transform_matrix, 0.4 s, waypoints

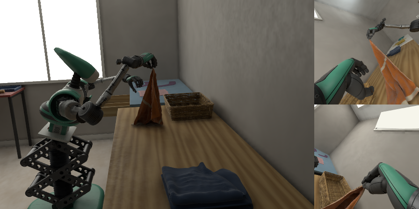R 602 -171 1197, 45 61 -65, 38 53 76, 0, tips 14 43 124, 21 49 125, 3 54 127, -12 47 121, -27 49 109. L 516 193 1002, 36 -61 -71, -35 61 -71, 44, tips 15 -18 124, 21 -77 125, 4 -76 125, -12 -77 122, -28 -79 109. Base. Camera 504 -1897 1393, 7 97 -24, 100 -8 -4
right matrix: -0.804 0.385 0.453 0.602 0.594 0.528 0.607 -0.171 -0.006 0.757 -0.653 1.197; gripper: 0.000; thumb: 0.014 0.043 0.124; index: 0.021 0.049 0.125; middle: 0.003 0.054 0.127; ring: -0.012 0.047 0.121; little: -0.027 0.049 0.109
left matrix: -0.865 -0.353 0.356 0.516 -0.502 0.613 -0.610 0.193 -0.003 -0.707 -0.707 1.002; gripper: 0.044; thumb: 0.015 -0.018 0.124; index: 0.021 -0.077 0.125; middle: 0.004 -0.076 0.125; ring: -0.012 -0.077 0.122; little: -0.028 -0.079 0.109
base: 0.000 0.000 0.000

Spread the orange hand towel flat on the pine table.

right matrix: -0.805 0.384 0.453 0.602 0.594 0.527 0.608 -0.173 -0.005 0.759 -0.652 1.198; thumb: 0.020 0.077 0.106; index: 0.019 0.031 0.116; middle: 0.005 0.041 0.120; ring: -0.012 0.047 0.122
left matrix: -0.865 -0.353 0.357 0.516 -0.502 0.614 -0.609 0.191 -0.004 -0.706 -0.708 1.003; little: -0.028 -0.080 0.109
base: 0.012 -0.114 -0.001
